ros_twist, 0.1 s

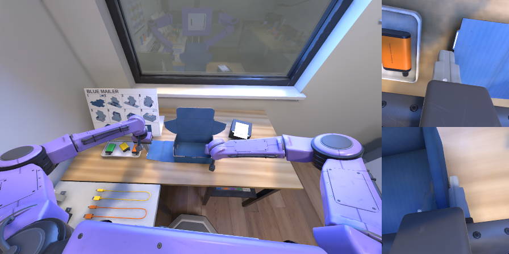R 510 -83 27, 48 1 -88, 3 -100 1, 14. L 496 299 28, 0 1 -100, 5 -100 -1, 0. Base. Head 5 50. Camera 125 7 684, 64 6 -76, 9 -100 0

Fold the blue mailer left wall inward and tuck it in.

right_twist: {linear: {x: 0.000, y: 0.000, z: 0.000}, angular: {x: 0.00, y: 0.00, z: 0.00}}
right_gripper: {position: 0.012}
left_twist: {linear: {x: 0.006, y: -0.085, z: 0.112}, angular: {x: 0.00, y: 0.00, z: 0.00}}
left_gripper: {position: 0.000}
cmd_vel: {linear: {x: 0.000, y: 0.000}, angular: {z: 0.00}}
head: {pan: 0.00, tilt: 0.00}
